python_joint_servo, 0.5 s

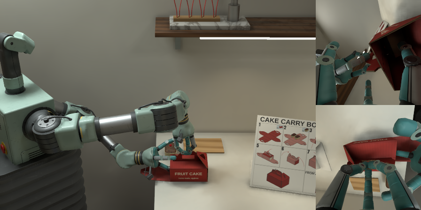R joints 100 36 -115 84 -117 87 102, 595 -288 124, 12 -15 -98, -16 97 -17, 0, tips 0 -6 145, 7 2 144, -9 5 145. L joints 55 -6 -106 62 -63 -53 156, 560 -263 104, 63 -75 20, 13 -15 -98, 142, tips 0 82 146, 71 -41 147, -71 -41 146. Torso joints 437. Base. Camera -366 -1282 1102, 55 68 -48, 78 -63 0
right.servo_j([1.742, 0.637, -2.015, 1.463, -2.041, 1.511, 1.786])
right.gripper.move(0.000)
right.move_thumb(0.000, -0.006, 0.145)
right.move_index(0.007, 0.002, 0.144)
right.move_middle(-0.009, 0.005, 0.145)
left.servo_j([0.962, -0.097, -1.846, 1.079, -1.097, -0.931, 2.730])
left.gripper.move(0.142)
left.move_thumb(0.000, 0.082, 0.146)
left.move_index(0.071, -0.041, 0.147)
left.move_middle(-0.071, -0.041, 0.146)
torso.move(0.437)
base.move(0.000, 0.000, 0.000)

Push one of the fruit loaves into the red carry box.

right.servo_j([1.744, 0.638, -2.015, 1.465, -2.043, 1.511, 1.787])
right.gripper.move(0.005)
right.move_thumb(0.000, 0.009, 0.137)
right.move_index(-0.010, -0.006, 0.133)
right.move_middle(0.009, -0.008, 0.132)
left.servo_j([0.919, 0.108, -1.811, 1.530, -0.826, -1.032, 2.381])
left.move_thumb(0.000, 0.082, 0.147)
left.move_middle(-0.071, -0.041, 0.147)
